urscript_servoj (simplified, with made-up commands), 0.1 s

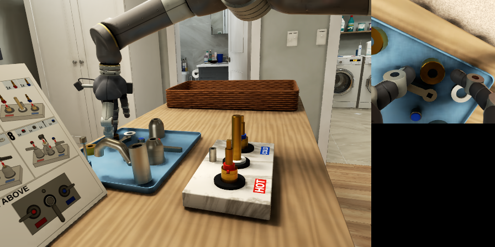R joints 9 75 16 31 -39 79 37, 882 -60 882, 13 0 -99, 49 -87 6, 50, tips 0 -38 176, 30 123 159, 0 35 178, -30 125 157. Torso joints 778. Base. Camera 327 537 1117, 43 -86 -28, -90 -43 -5
servoj([0.1544, 1.3018, 0.2821, 0.5473, -0.6726, 1.3849, 0.6528])
rq_move(172)
set_thumb([0.000, -0.038, 0.176])
set_index([0.030, 0.123, 0.159])
set_middle([0.000, 0.035, 0.178])
set_ring([-0.030, 0.125, 0.157])
set_torso([0.778])
set_base([0.000, 0.000, 0.0000])

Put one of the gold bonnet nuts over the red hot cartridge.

servoj([0.1527, 1.3176, 0.2813, 0.5400, -0.6696, 1.3728, 0.6574])
rq_move(171)
set_index([0.030, 0.126, 0.156])
set_middle([0.000, 0.036, 0.178])
set_ring([-0.030, 0.124, 0.157])
